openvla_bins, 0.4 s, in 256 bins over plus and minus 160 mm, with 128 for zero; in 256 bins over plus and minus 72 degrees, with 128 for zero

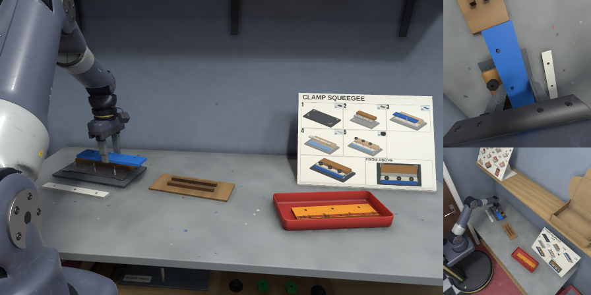R -345 24 897, -1 92 38, -27 37 -89, 50. Base. Camera 458, 1 -92 -38

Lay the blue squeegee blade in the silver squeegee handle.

76 135 140 128 128 128 104 128 128 128
